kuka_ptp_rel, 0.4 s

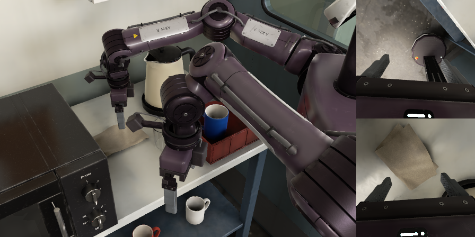R joints 106 18 -128 51 -74 32 107, 642 -239 92, 0 0 -100, 26 -97 0, 105. L joints 162 39 -128 122 -76 51 154, 370 181 292, -1 0 -100, -13 -99 0, 110. Torso joints 732. Camera 288 661 866, 14 -76 -64, -98 -19 1

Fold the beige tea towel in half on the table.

R: PTP_REL {A1 -1.61, A2 -0.63, A3 -1.53, A4 -2.00, A5 3.99, A6 0.63, A7 -6.79}
R: GRIP(80.8)
